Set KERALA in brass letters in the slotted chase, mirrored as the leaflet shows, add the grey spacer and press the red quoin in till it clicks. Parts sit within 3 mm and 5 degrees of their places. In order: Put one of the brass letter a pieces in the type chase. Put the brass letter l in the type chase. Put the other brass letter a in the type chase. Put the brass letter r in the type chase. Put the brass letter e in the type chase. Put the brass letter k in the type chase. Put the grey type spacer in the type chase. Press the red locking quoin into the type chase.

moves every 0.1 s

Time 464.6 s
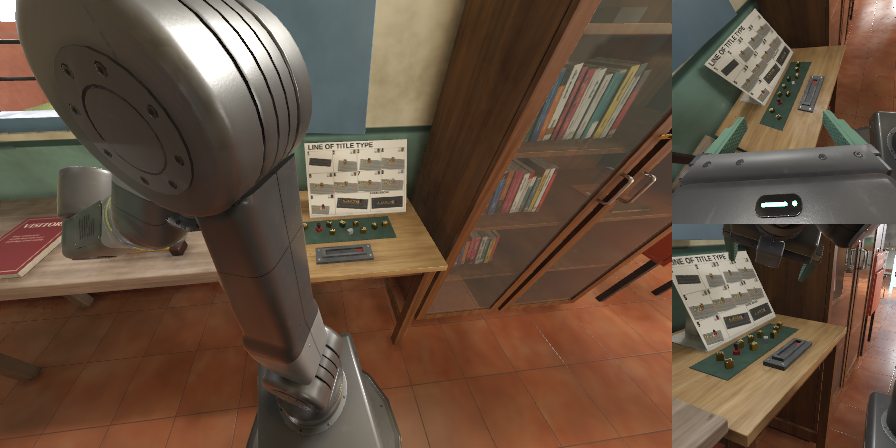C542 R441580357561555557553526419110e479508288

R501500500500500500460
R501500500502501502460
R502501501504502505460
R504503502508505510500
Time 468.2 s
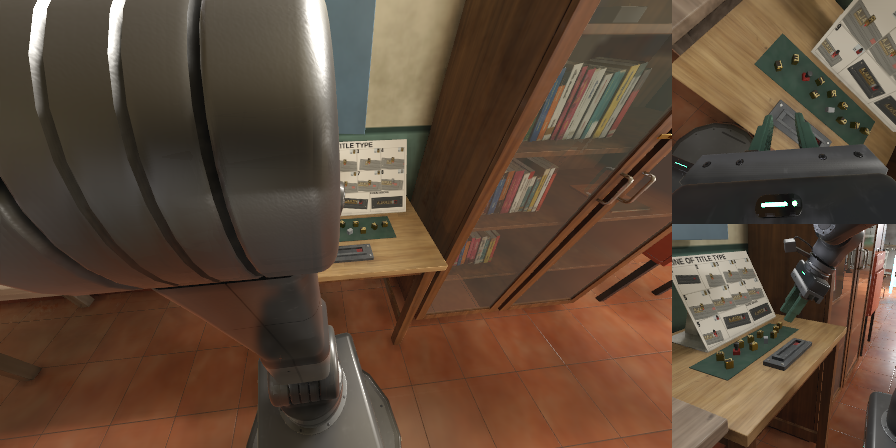C542 R483616374484586549563471572031e485509273

R522519509504528524500
R523520509506528522500
R524521510508527519500
R523520509508524515500
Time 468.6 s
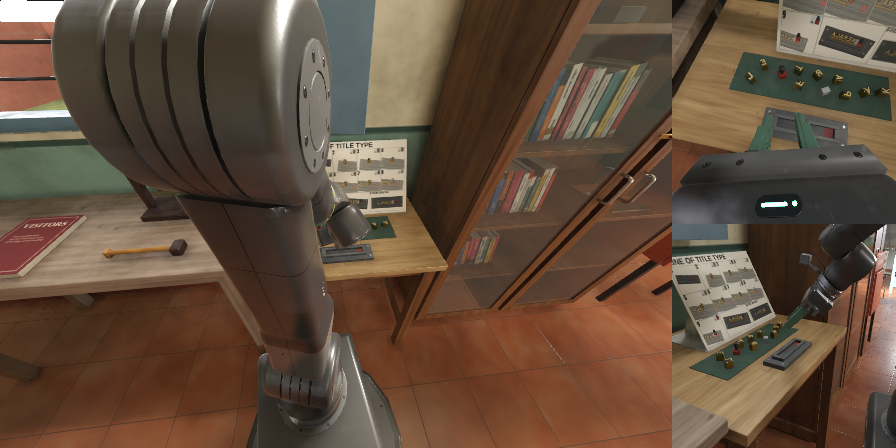C542 R495626379481573565594495533031e484508286

R521517509508521510500
R515513507506516505500
R510508504504510502500
R505504502
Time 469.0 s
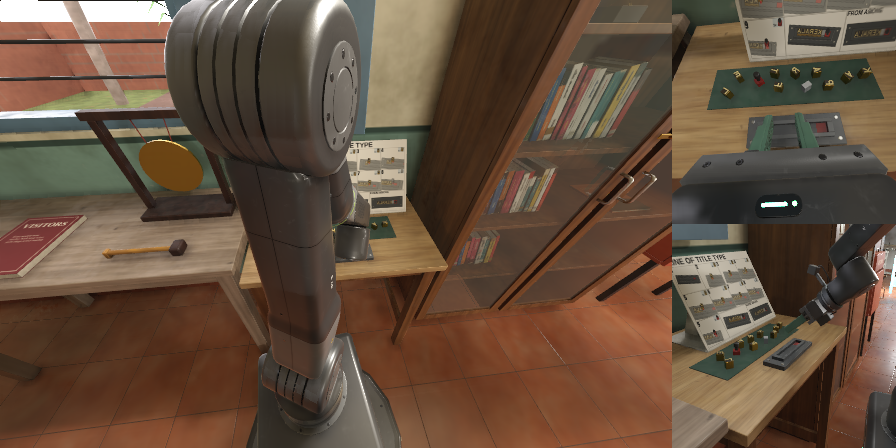C542 R501631381491567574599500512031e488509296

R502501500501501500500
hold
hold
hold
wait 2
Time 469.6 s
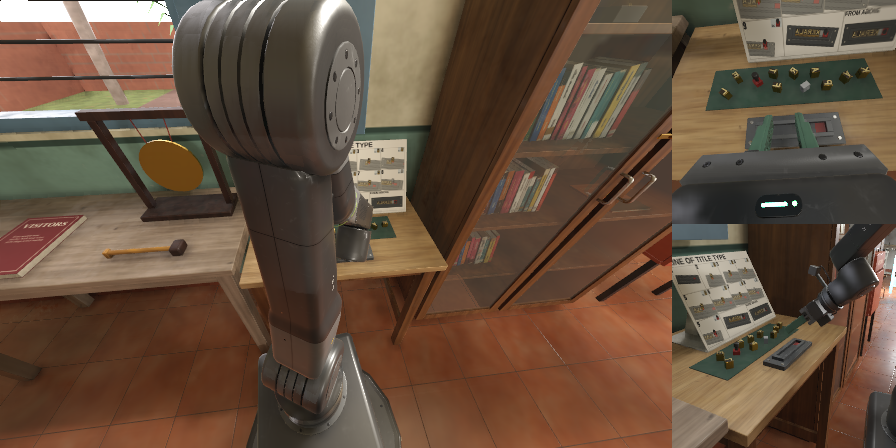C542 R501631381491567574599500512031e488509297

R502502506
R506504513499499500500
R512508525499498501500
R518511535499498501500
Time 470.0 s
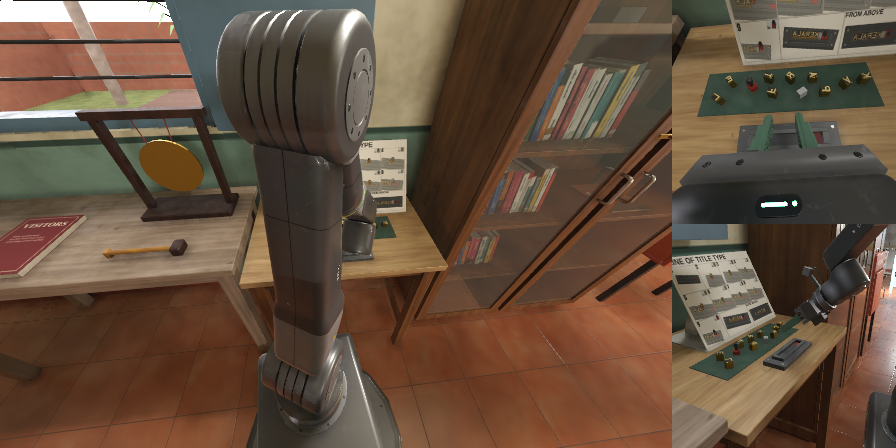C542 R505634389489567573599501514031e491510304

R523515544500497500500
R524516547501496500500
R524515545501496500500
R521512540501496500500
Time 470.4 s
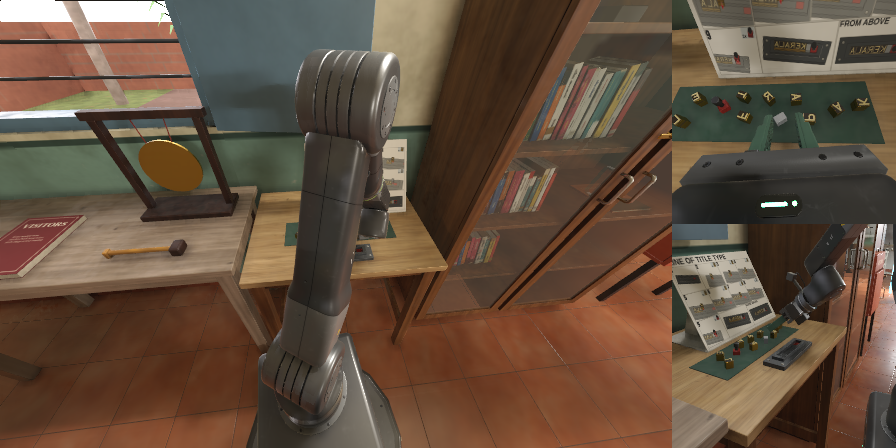C542 R515641408484567572598501520031e501517324

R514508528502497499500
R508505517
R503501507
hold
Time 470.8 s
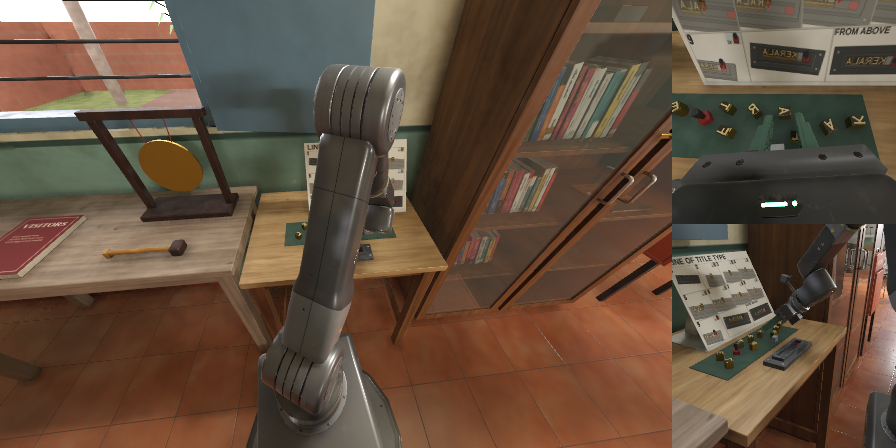C542 R518643415483566573598500522031e506521332

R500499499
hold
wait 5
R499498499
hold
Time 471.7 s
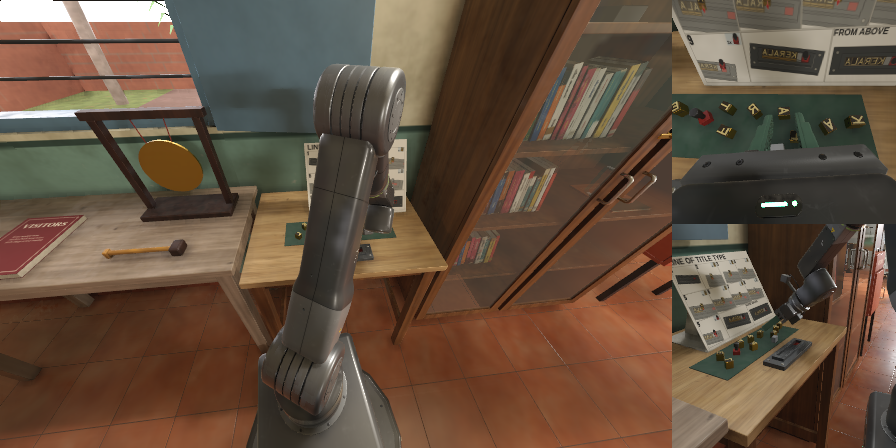C542 R518642415484566573598500522031e506521332

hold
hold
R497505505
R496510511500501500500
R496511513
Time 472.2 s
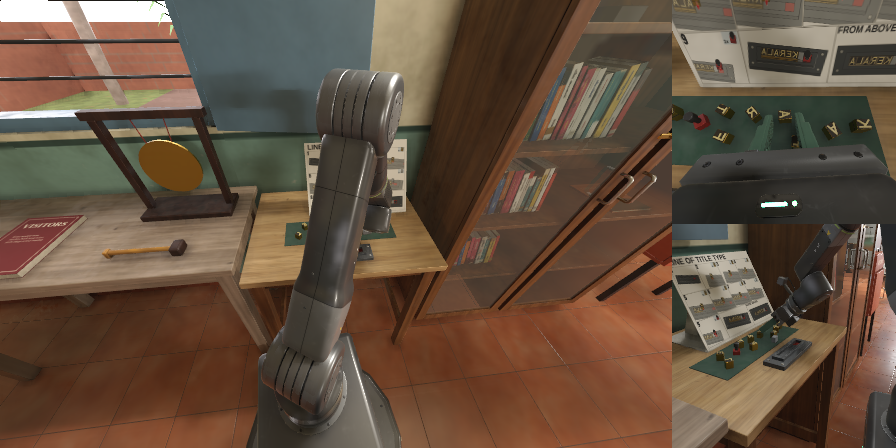C542 R517645418484566573598500521031e506523335

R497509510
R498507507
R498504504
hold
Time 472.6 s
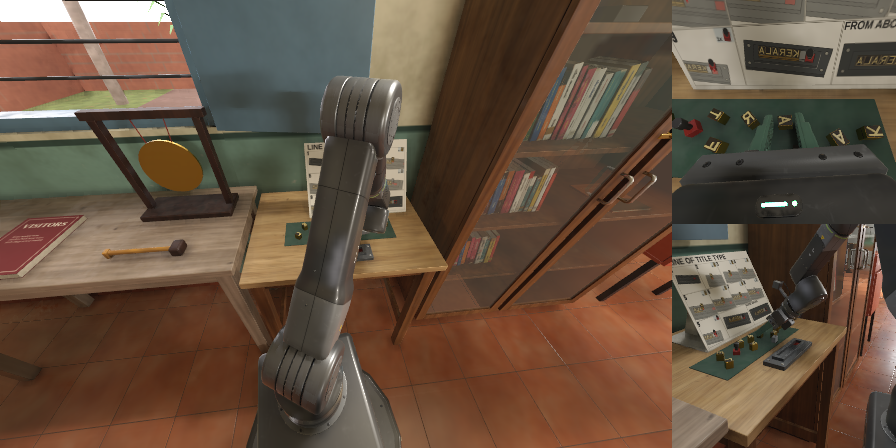C542 R517648421484566573598500521031e507525339

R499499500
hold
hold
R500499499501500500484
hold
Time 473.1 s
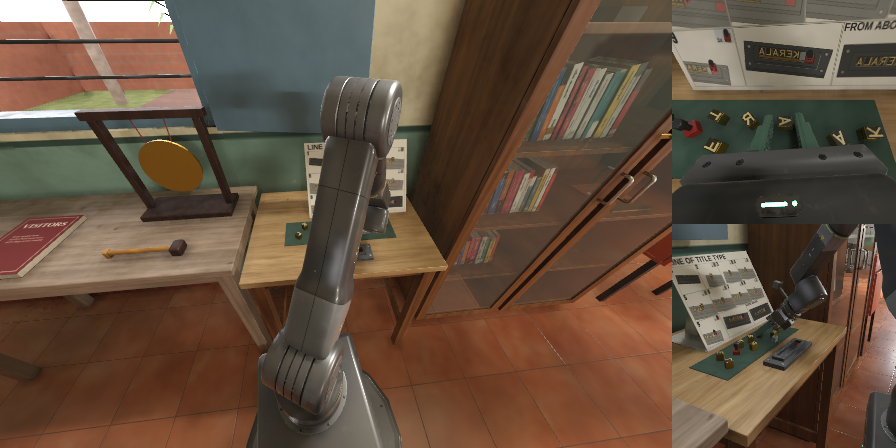C542 R517648421484566574598500521031e507525339

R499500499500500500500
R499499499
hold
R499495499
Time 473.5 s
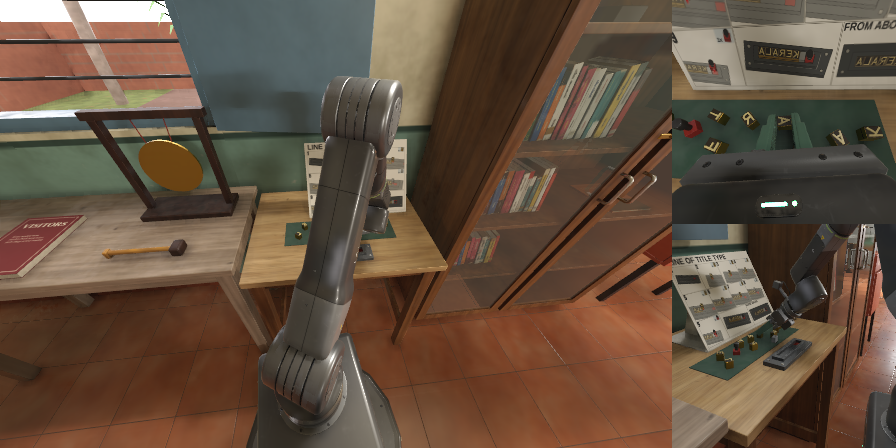C542 R517648421484566573598500521020e507525339

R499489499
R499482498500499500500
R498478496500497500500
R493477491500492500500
